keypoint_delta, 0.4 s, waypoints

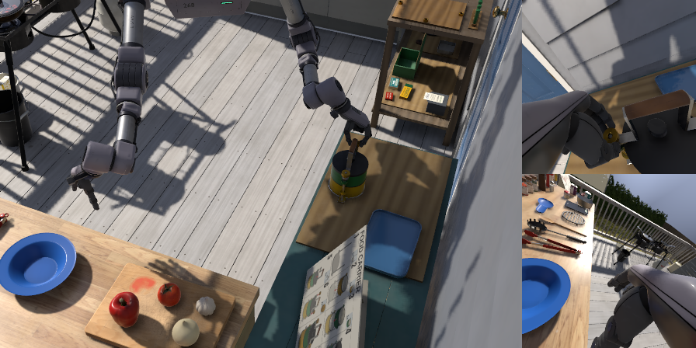R -506 1239 1134, -1 99 -13, -64 9 76, 96, tips 15 -12 123, 26 105 124, 5 106 125, -16 106 122, -40 102 103. L 342 1346 1492, -1 99 -17, -100 0 3, 21, tips 15 -29 124, 22 -65 125, 5 -66 125, -11 -40 59, -27 -38 54. Base. Camera 1500, 0 71 70, 100 -1 0

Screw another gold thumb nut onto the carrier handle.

R501500500t500500500i500500500 L517500493492500537440500496t500484496i499507498m500506498r500499497l500498497
